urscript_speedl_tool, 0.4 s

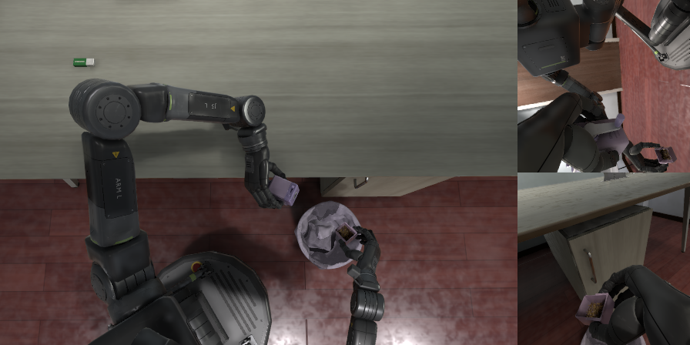R 273 1128 30, -41 75 52, 79 1 61, 40, tips 15 20 124, 21 74 126, 5 75 125, -13 69 122, -27 70 109. L 51 919 136, 70 62 -36, 46 0 89, 40, tips 15 -18 124, 21 -73 125, 4 -74 125, -13 -73 121, -28 -85 109. Camera 1782, 0 98 20, 100 0 0

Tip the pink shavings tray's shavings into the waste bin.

speedl(in_tool([-0.062, 0.000, 0.071, 0.00, 0.00, 0.00]), a=5) # right
rq_move(187) # right
set_thumb([0.000, 0.000, 0.000]) # right
set_index([0.000, 0.000, 0.000]) # right
set_middle([0.000, 0.000, 0.000]) # right
set_ring([0.000, 0.000, 0.000]) # right
set_little([0.000, 0.000, 0.000]) # right
speedl(in_tool([0.000, -0.001, 0.000, 0.00, 0.00, 0.00]), a=5) # left
rq_move(187) # left
set_thumb([0.000, 0.000, 0.000]) # left
set_index([0.000, 0.000, 0.000]) # left
set_middle([0.000, 0.000, 0.000]) # left
set_ring([0.000, 0.000, 0.000]) # left
set_little([0.000, 0.000, 0.000]) # left
